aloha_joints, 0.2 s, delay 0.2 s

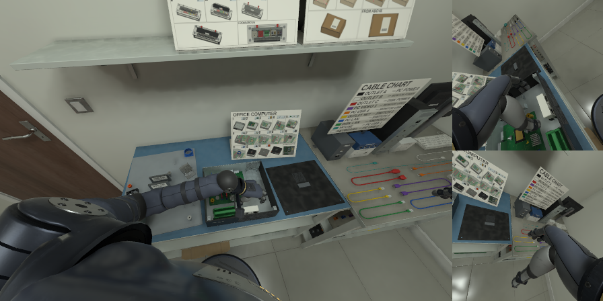R joints 82 101 -73 129 -101 64 -149, 410 -410 434, 0 0 -100, 100 0 0, 96, tips 15 -12 123, 21 106 124, 4 106 125, -13 107 122, -28 104 102. L joints 18 28 -51 114 32 -64 0, 399 20 148, 1 0 -100, -55 84 -1, 74, tips 15 -2 124, 24 -90 125, 6 -91 125, -10 -40 66, -21 -39 60. Torso joints 880. Base. Camera 123 28 788, 60 24 -76, 37 -93 0
[0.316, 0.493, -0.899, 1.982, 0.555, -1.109, -0.001, 0.77, 0.015, -0.002, 0.124, 0.024, -0.090, 0.125, 0.006, -0.091, 0.125, -0.010, -0.040, 0.066, -0.021, -0.039, 0.060, 1.440, 1.771, -1.279, 2.251, -1.768, 1.116, -2.594, 1.00, 0.015, -0.012, 0.123, 0.021, 0.106, 0.124, 0.004, 0.106, 0.125, -0.013, 0.107, 0.122, -0.028, 0.104, 0.102, 0.880, 0.000, 0.000, 0.000]

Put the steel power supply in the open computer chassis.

[0.068, 0.556, -0.706, 2.102, 0.222, -1.096, 0.366, 0.58, 0.015, -0.011, 0.124, 0.024, -0.085, 0.125, 0.006, -0.086, 0.125, -0.011, -0.040, 0.066, -0.020, -0.039, 0.060, 1.440, 1.772, -1.279, 2.250, -1.767, 1.115, -2.595, 1.00, 0.015, -0.012, 0.123, 0.021, 0.106, 0.124, 0.004, 0.106, 0.125, -0.013, 0.107, 0.122, -0.028, 0.104, 0.102, 0.880, 0.000, 0.000, 0.000]
